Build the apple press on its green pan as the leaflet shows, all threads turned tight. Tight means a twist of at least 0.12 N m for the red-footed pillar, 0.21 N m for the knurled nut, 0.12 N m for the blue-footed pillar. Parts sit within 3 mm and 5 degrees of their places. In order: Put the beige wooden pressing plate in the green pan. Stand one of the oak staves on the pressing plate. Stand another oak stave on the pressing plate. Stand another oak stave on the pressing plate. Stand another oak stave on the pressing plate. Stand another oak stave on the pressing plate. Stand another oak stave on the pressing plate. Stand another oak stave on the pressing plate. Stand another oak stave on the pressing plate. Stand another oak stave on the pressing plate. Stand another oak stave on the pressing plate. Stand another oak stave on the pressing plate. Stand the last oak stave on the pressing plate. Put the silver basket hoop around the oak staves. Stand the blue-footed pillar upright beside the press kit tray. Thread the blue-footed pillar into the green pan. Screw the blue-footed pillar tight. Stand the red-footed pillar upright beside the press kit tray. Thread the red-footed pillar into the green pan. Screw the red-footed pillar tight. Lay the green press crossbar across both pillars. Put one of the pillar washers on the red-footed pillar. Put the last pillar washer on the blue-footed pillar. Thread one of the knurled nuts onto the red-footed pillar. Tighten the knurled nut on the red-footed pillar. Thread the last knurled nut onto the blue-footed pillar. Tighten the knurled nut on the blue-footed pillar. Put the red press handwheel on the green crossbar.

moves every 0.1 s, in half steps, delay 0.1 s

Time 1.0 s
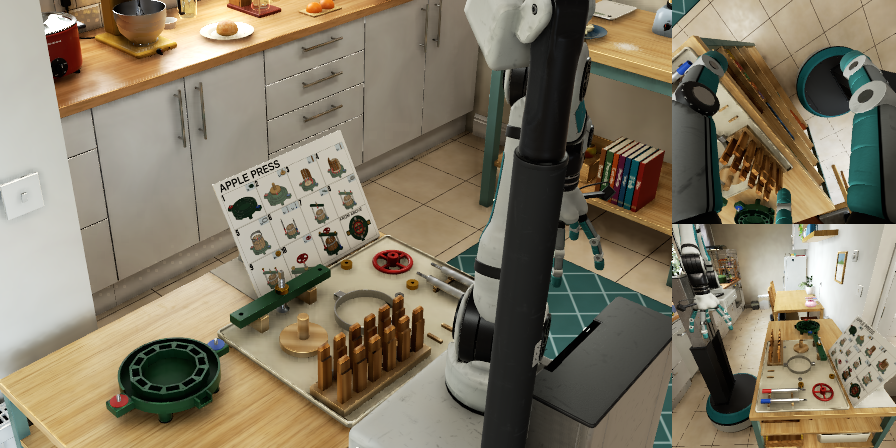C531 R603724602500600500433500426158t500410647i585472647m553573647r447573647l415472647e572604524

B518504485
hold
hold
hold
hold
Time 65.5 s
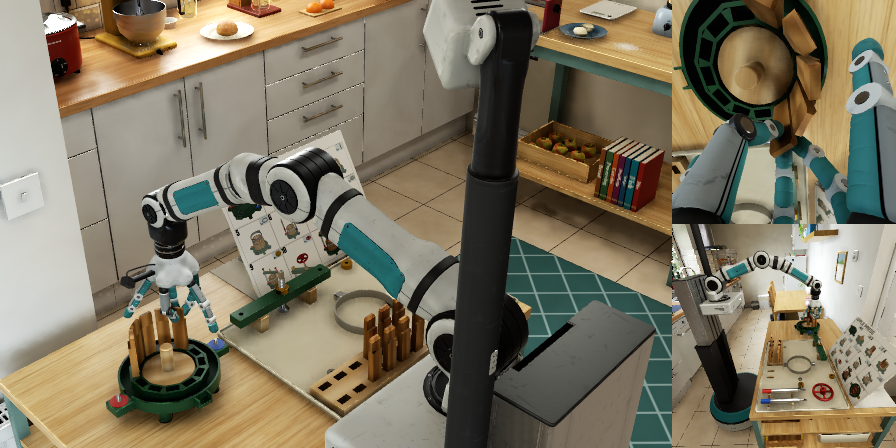C531 R420770615500600500525500597013t500485646i596469642m508511646r492511646l408470644e491663555

Rt500497501i507498495l487496492
R504494500i510497492l488496491
R504480500t500501500i510497492r499501500l491497492
R508462499500502500500i505498495
R526436500500512500500i504499496l496499497
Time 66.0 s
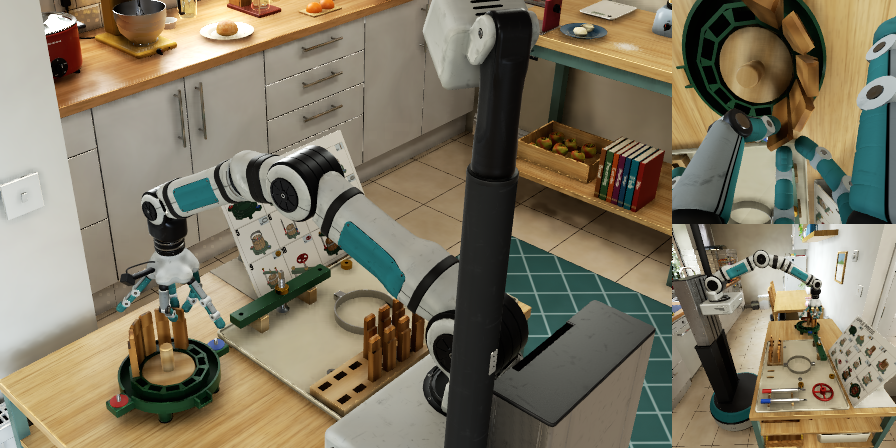C531 R420767615500600500525500597023t500481647i609465633m512516646r489515647l390464632e491662555

R552416501500526500500i504499496m499499500
R584418504500544500500
R610432504498558500500
R624450503498568500500
R630464504500574498500
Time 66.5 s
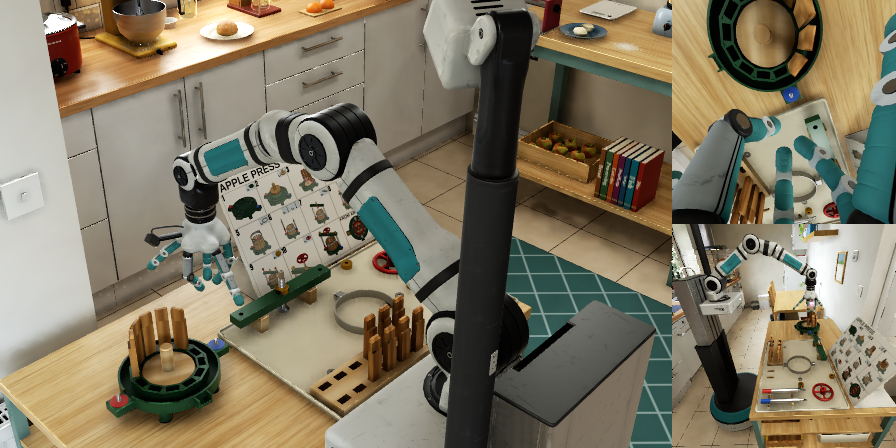C531 R440749616499600500559500581022t500481647i613464629m511515646r489515647l387464629e503642552

R634478504500576498500
R636488505498578500500
R636498505498580500500
R634504504500580498500
R632514502500580498500
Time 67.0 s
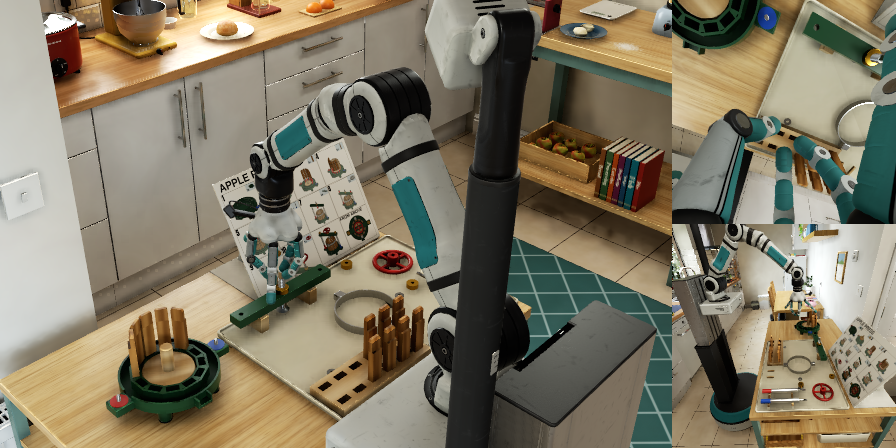C531 R475745617499600500598501521022t500481647i613464629m511515646r489515647l387464629e522626547

R632524502500582498500
R628536504498580498500
R622548503500578498500
R608570502500570498500
R590586500500558498500
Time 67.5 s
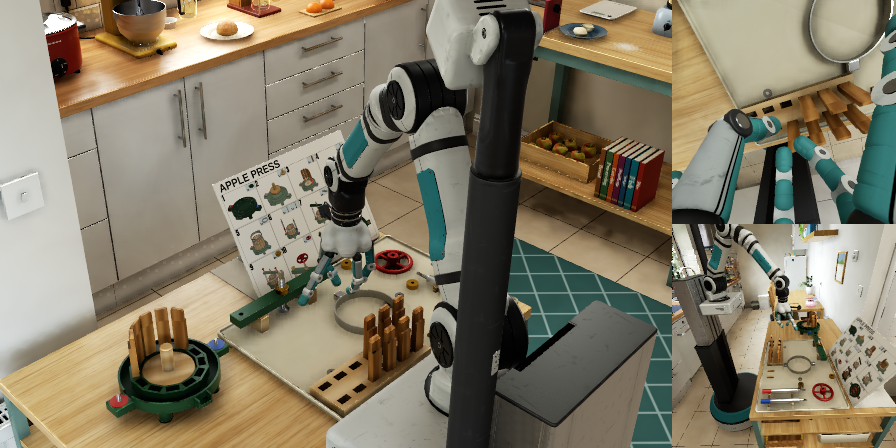C531 R509755618500600500586500448022t500481647i613464629m511515646r489515647l387464629e535622548

R556588501500536498500
R524580500502516500500
R506560499
R502538498
R502516498
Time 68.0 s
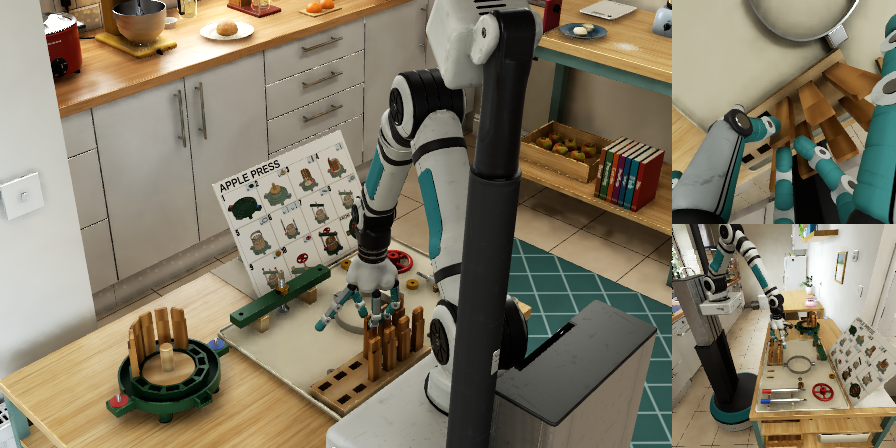C531 R520776618500600500571500430022t500481647i613464629m511515646r489515647l387464629e537630560

hold
hold
hold
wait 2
R498498498
hold
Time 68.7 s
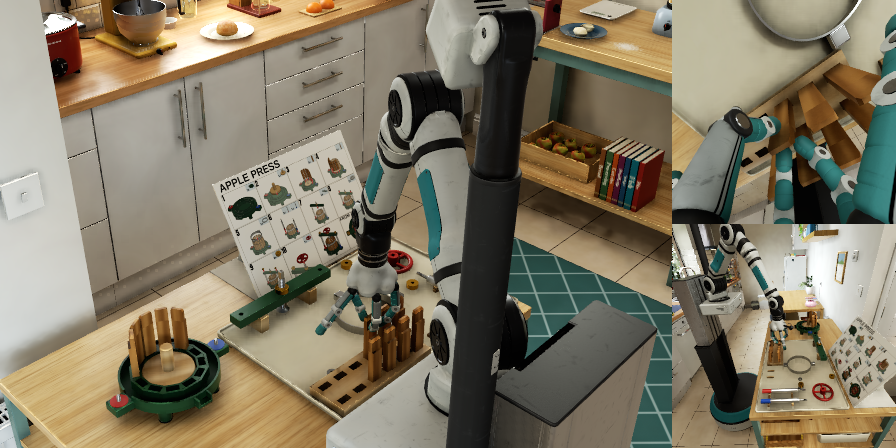C531 R520777618500600500572500430022t500481647i613464629m511515646r489515647l387464629e537631561

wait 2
Rt500503500m498498500r502497500
Rt500505500m498497500r503496500
Rt500505500m497496500r503496500
Rt500505500m497496500r503496500
Rt500505500m497496500r503496500
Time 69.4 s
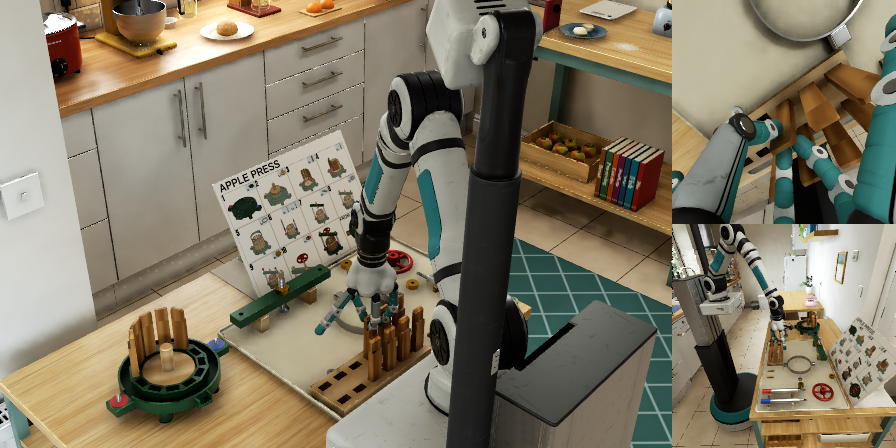C531 R519777618500600500572500430014t500485647i613464629m509513646r491512647l387464629e536631561

Rt500505500m497496500r503495500
Rt500501499m499499499r501498499
Rt500506496i498500502m497495496r504495496l502500501
R500500498t500511493i495501505m495492494r506492493l505501504
Rt500513491i494502505m493491493r507490492l506502505
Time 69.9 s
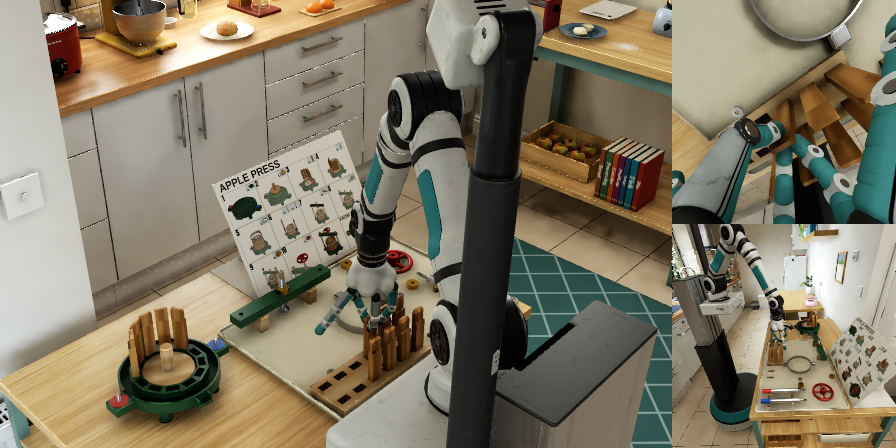C531 R519777618500600500572500430008t500488647i613464629m507510647r493510647l388464630e536631561

R500490498t500513492i494502505r506491493l506502505
R502476498i494502505m494491494l506502505
R502458498i494502505l506502505
R500438498i494502505l506502504
R480430496498490500500i494502504l506502504
